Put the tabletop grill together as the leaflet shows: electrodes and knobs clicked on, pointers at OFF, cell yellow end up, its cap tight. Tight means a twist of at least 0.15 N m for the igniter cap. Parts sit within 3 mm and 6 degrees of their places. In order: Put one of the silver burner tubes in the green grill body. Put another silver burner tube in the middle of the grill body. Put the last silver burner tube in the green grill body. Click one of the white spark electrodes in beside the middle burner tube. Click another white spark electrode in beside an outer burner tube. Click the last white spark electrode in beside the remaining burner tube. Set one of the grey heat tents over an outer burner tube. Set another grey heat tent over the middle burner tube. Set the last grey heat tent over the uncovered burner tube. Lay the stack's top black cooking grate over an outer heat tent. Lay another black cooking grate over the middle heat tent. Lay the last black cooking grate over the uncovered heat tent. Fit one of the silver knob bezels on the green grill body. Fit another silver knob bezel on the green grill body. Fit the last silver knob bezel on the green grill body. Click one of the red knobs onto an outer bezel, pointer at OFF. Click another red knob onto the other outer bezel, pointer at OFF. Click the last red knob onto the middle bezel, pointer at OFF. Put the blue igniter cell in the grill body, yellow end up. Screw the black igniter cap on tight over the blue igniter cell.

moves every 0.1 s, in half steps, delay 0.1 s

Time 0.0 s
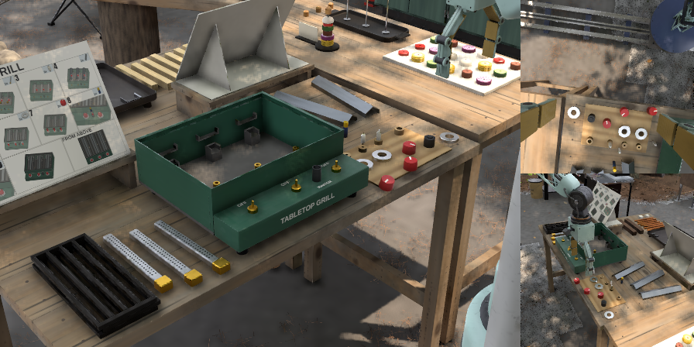C531 R625684693500600500424500434176e619539591

hold
R485502491
R462506481
R433510465
R414512454
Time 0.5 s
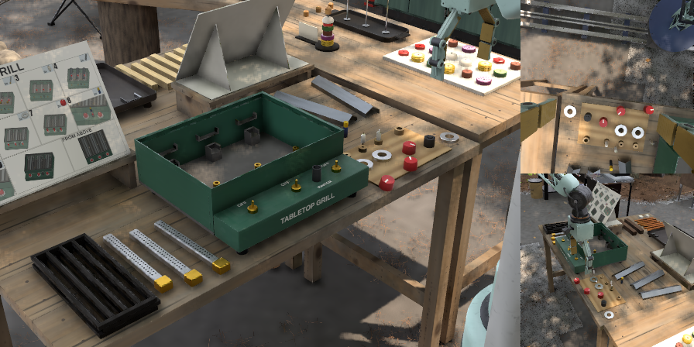C531 R617685689500600500424500435176e615537589

R404512448
R400514449500500500460
R400514449499500502460
R402514446499498502460
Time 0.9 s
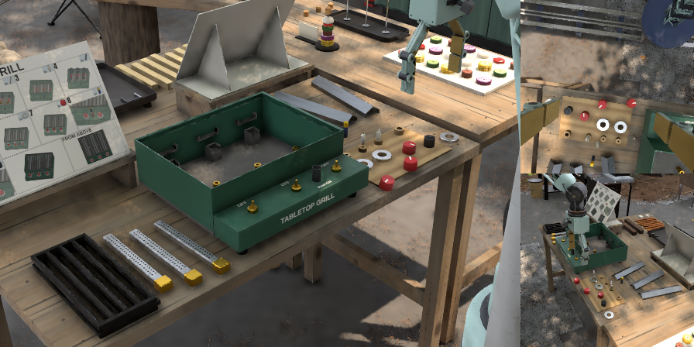C531 R596688678501600501424502435153e605533583

R402514446499498502460
R400514447497500503460
R402514448497500503460
R402516448497500503460
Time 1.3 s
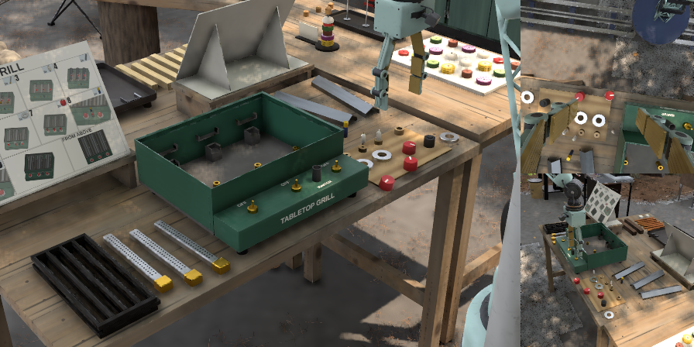C531 R575691667502600501425502434098e594531578

R400516447499500504460
R400514449499500504461
R402514446
R400516449497498503500
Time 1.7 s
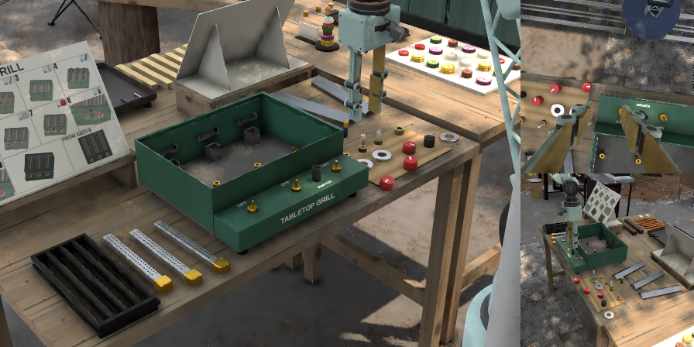C531 R553694656502600501425502434045e583530573

R400516447
R400516449
R402514448
R400514449
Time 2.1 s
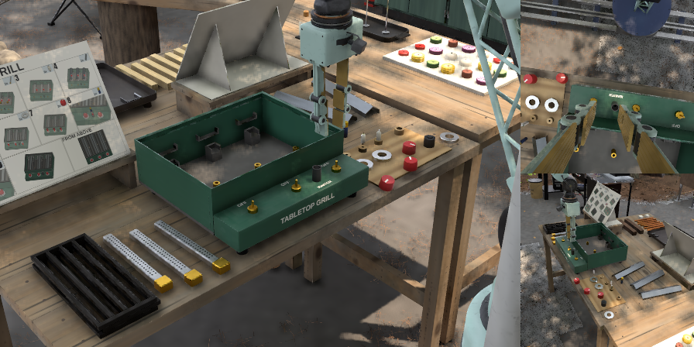C531 R535697646502600501425502434044e575531570

R400516447
R400516449
R400514449
R398514449
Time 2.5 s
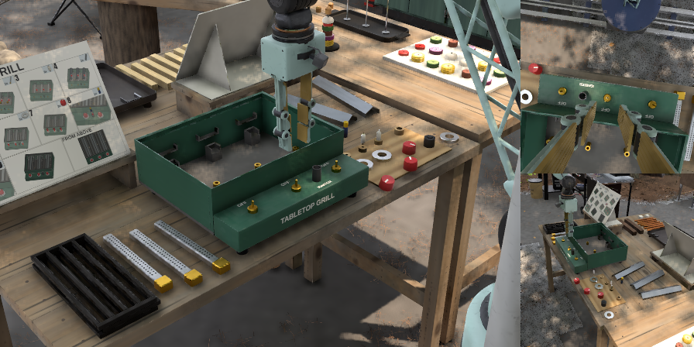C531 R511701633502600501425502434044e560534565

R398516449
R400516449
R400514447
R400514447499498504500
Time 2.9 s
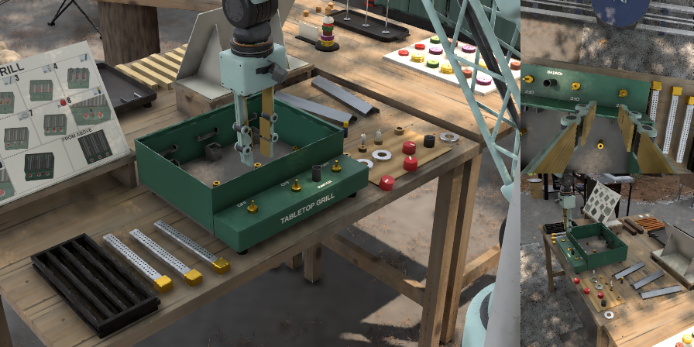C531 R490704622502600501425502434044e547537561

R400516449
R398516449
R400520449
R400524449
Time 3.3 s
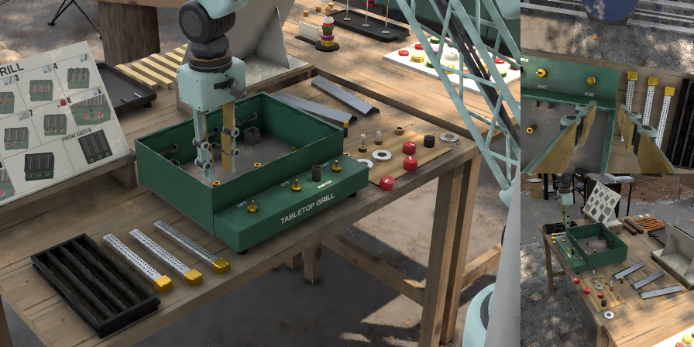C531 R468708611502600501426502433044e534542557

R405534452
R410548455
R420568460
R434584467
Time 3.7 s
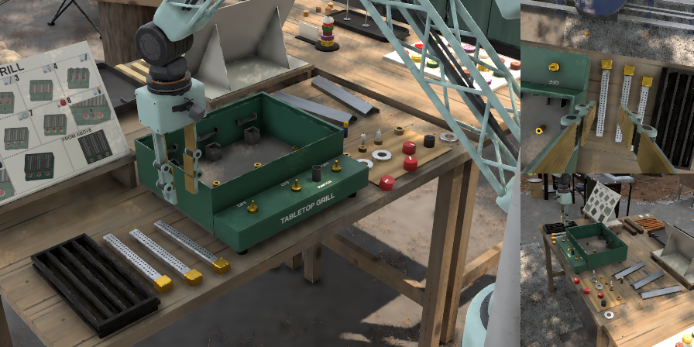C531 R449718601502600501426502433044e519552554

R451594477
R469596485
R483582492
R493562498
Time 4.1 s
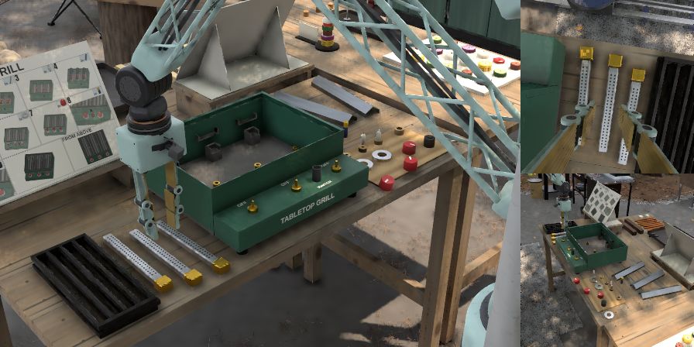C531 R442735597502600500426502433044e509561556

R499536502
hold
R500500502
hold
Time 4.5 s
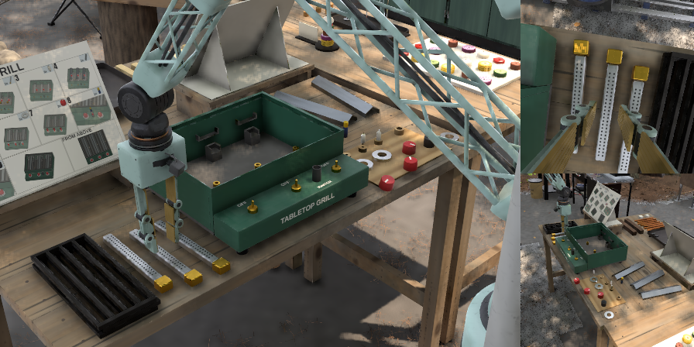C531 R442741597500600500426500433044e506566558

hold
R500510500
R498524500
R498536500
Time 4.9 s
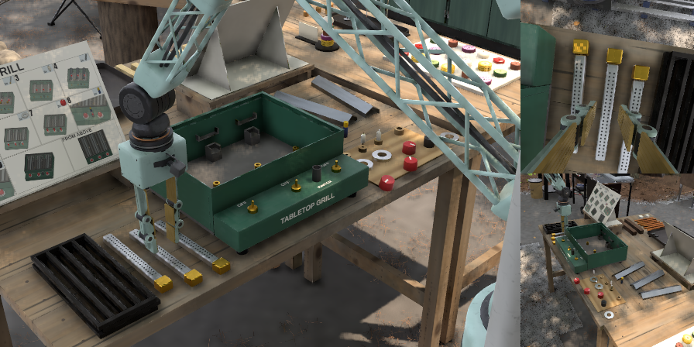C531 R441743597500600500426500433044e506566558

R500540500
R500536500
R498526500
R500514500
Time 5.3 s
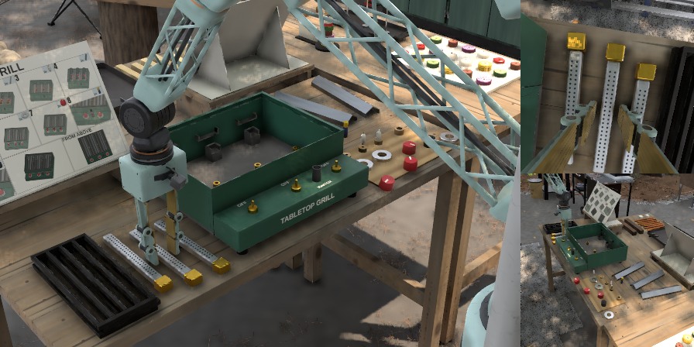C531 R441751597500600500426500433044e502572560

hold
hold
R500500500500498502460
R500500500500498500460
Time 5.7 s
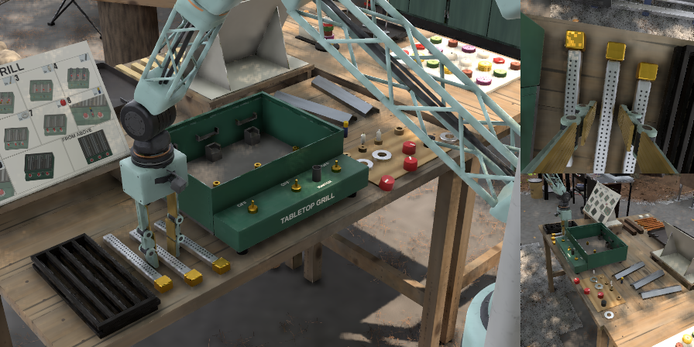C531 R441752597500600500426500433044e502573561

R500500500500500500460
R500500498500500500463
hold
hold
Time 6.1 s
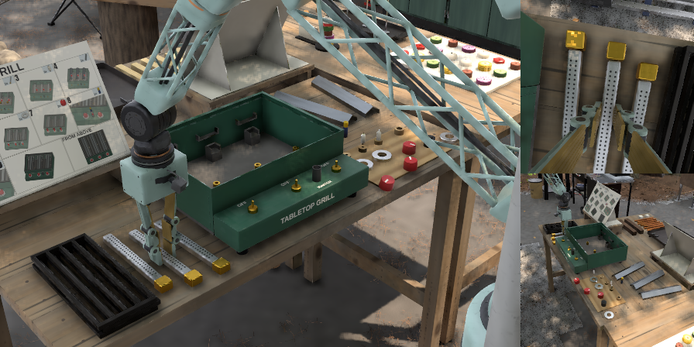C531 R441752597500600500426500433023e502572561

hold
hold
R500480502
R500456502
R501426506
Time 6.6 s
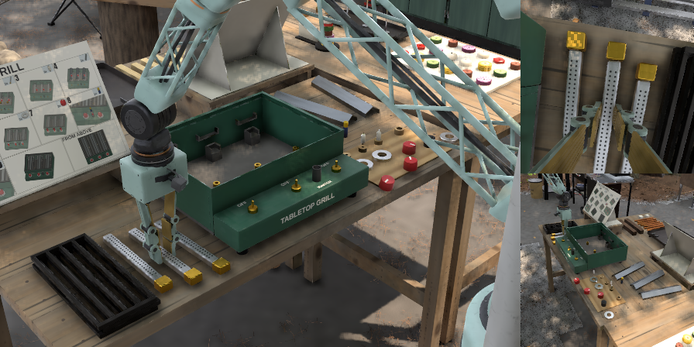C531 R441748597500600500426500433023e503570560

R503408514
R509400527498502499500
R512400538
R513412552
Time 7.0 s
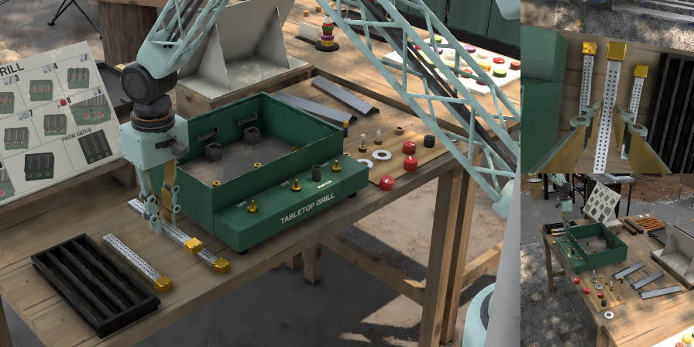C531 R443730601499600500426500433023e511561558

R519422565
R522434577
R526442586
R525454591502502500500
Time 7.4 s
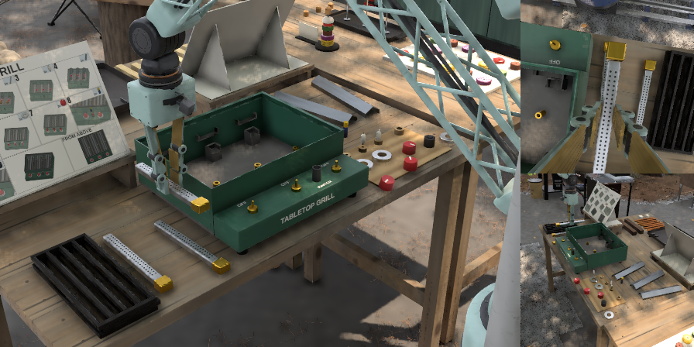C531 R448712618500600499426499433023e522555563

R527466592
R527478590
R525490584
R522506577
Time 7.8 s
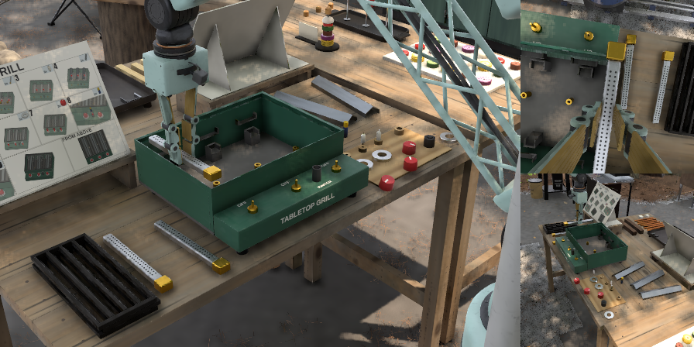C531 R453707637500600499425499434023e527557572

R520522569
R517542558504502499500
R514558546
R508572533
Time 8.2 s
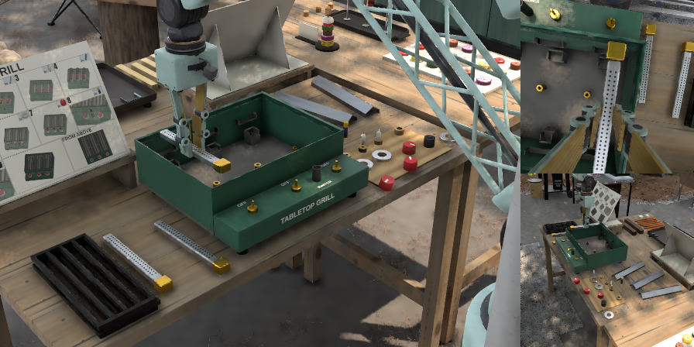C531 R457715650500600499425499434023e526564582

R507576521
R504564509
R500546502
R498520499
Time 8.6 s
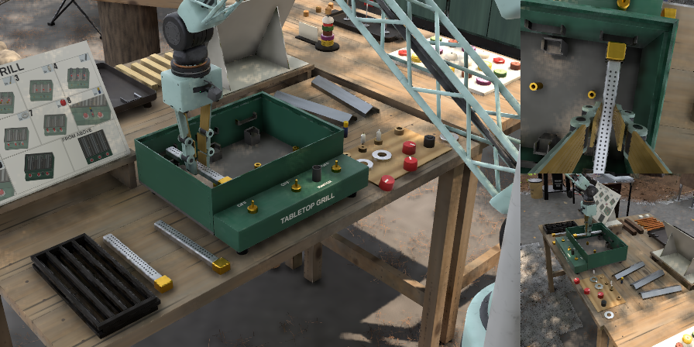C531 R458729653500600500425500434023e523571587

R499506496
hold
hold
R499514502
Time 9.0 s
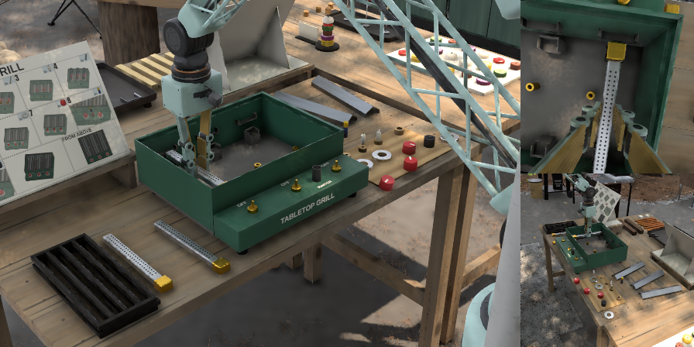C531 R458729653500600500425500434023e523571586

R499526504
R499530502
R500522500
R500516500500500502500
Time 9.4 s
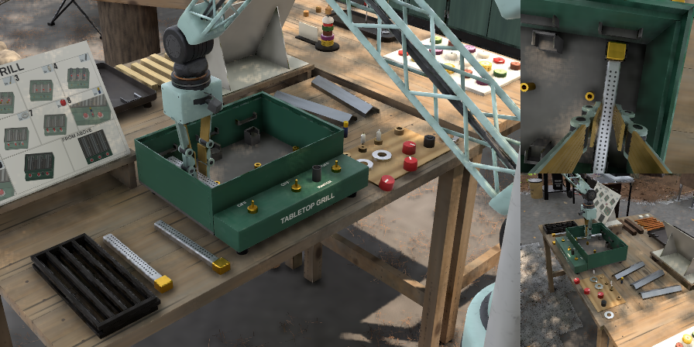C531 R458734653500600500425500434023e521574588

R500518500
hold
hold
hold
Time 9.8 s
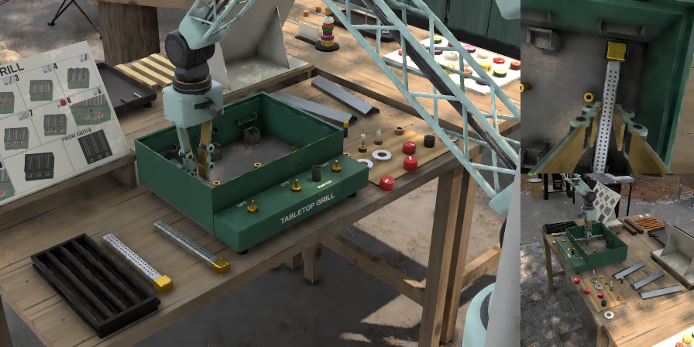C531 R458737653500600500425500434023e521576589

R500504500500500500514
R500504500500500500513
hold
hold
hold
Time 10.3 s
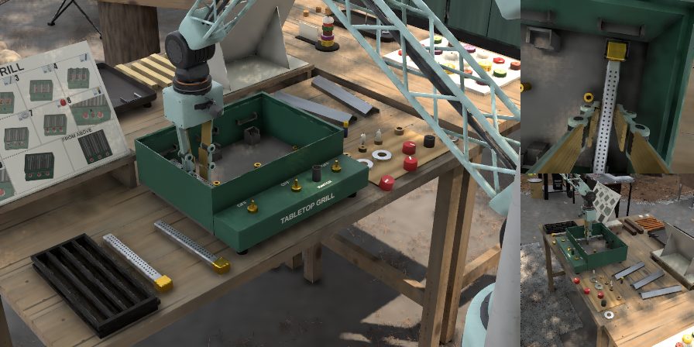C531 R458737653500600500425500434036e521576589

hold
R500490500
R500472500
R500446498
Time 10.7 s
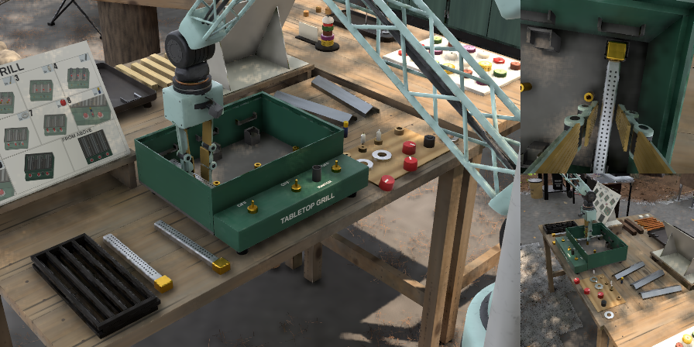C531 R458735653499600500425500434036e522574588

R499422496
R496412491
R492416484
R485428473498500499508
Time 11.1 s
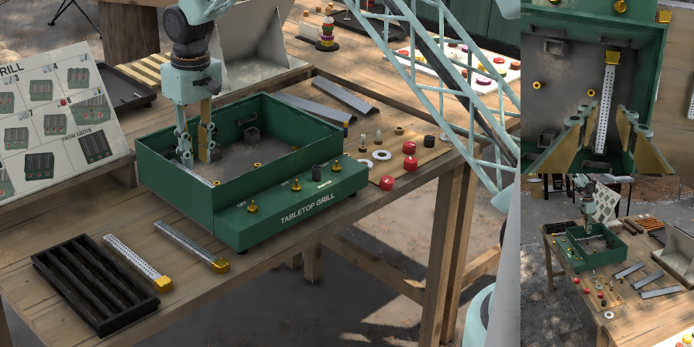C531 R457719652499600501425500434037e525567584

R481438464
R476452454
R471466443
R464484433
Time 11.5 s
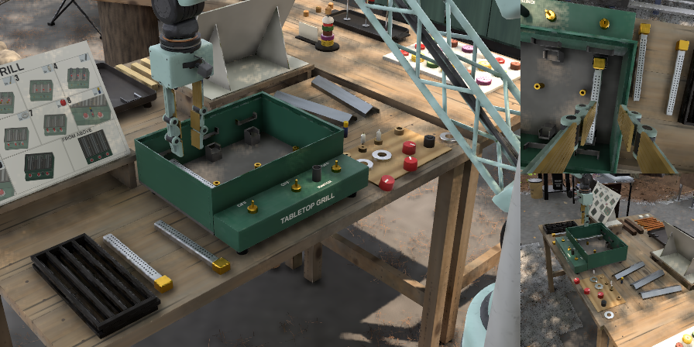C531 R452706641499600500425500434045e526558574

R458498422
R454512415
R453524413
R455536412
